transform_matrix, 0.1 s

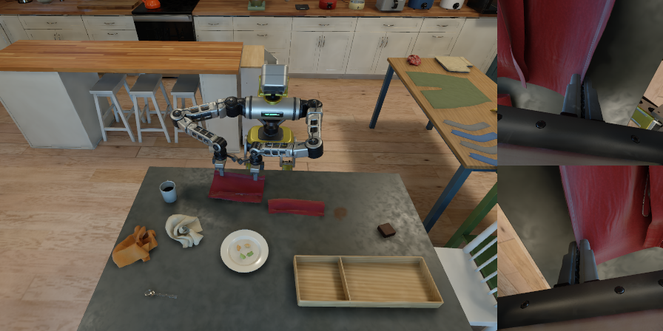R 286 -265 62, 0 -1 -100, 100 -4 0, 2. L 305 -76 57, 0 0 -100, -100 5 0, 2. Base. Camera 1450 -19 1210, -73 -6 -68, -7 100 -1
right matrix: 0.041 0.999 0.000 0.286 0.999 -0.041 -0.006 -0.265 -0.006 0.000 -1.000 0.062; gripper: 0.002
left matrix: -0.046 -0.999 -0.001 0.305 -0.999 0.046 -0.003 -0.076 0.003 0.001 -1.000 0.057; gripper: 0.002
base: 0.000 0.000 0.000

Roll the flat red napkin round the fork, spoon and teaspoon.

right matrix: 0.041 0.999 -0.013 0.297 0.999 -0.041 -0.007 -0.267 -0.007 -0.013 -1.000 0.078; gripper: 0.004
left matrix: -0.046 -0.999 -0.009 0.314 -0.999 0.046 -0.004 -0.076 0.004 0.008 -1.000 0.071; gripper: 0.000
